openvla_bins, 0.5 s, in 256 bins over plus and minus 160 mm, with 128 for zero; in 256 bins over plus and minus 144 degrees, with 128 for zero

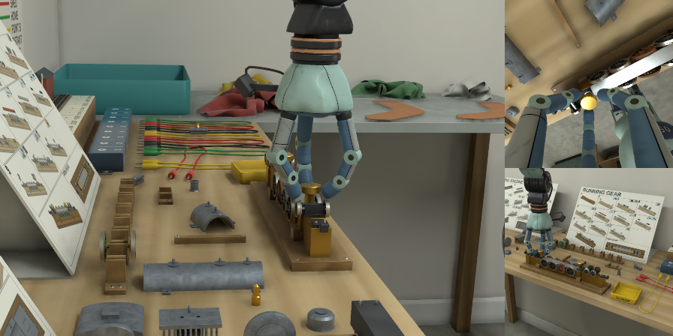R 70 20 885, -2 97 23, 80 -12 59, 30, tips 0 -23 147, 20 12 147, -20 12 146. Base. Camera 304, 3 -97 -23

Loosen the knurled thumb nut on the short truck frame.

128 128 128 128 127 128 37 128 131 128 125 125 128 131 126 128 128 128 128
